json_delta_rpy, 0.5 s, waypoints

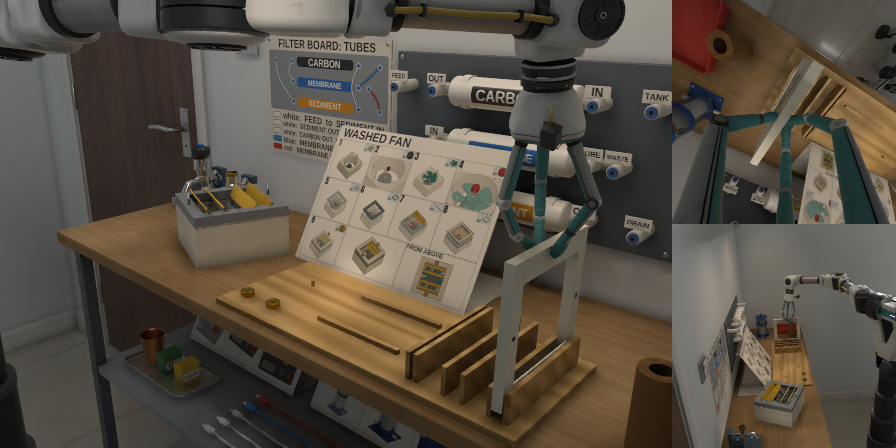R 203 -872 220, 12 -5 -99, 34 94 0, 7, tips 0 -16 198, 5 5 196, -3 6 197. Base. Camera -600 -951 513, 86 39 -32, 41 -91 -1

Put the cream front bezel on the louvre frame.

{"arm": {"position": {"x": 10.7, "y": 31.0, "z": 64.6}, "rotation": {"roll": -6.5, "pitch": 2.1, "yaw": 7.3}, "grip": 0.28, "thumb": {"thumb_x": 0.0, "thumb_y": 37.2, "thumb_z": -16.3}, "index": {"index_x": -27.1, "index_y": -28.3, "index_z": -19.0}, "middle": {"middle_x": 28.9, "middle_y": -32.3, "middle_z": -23.0}}}
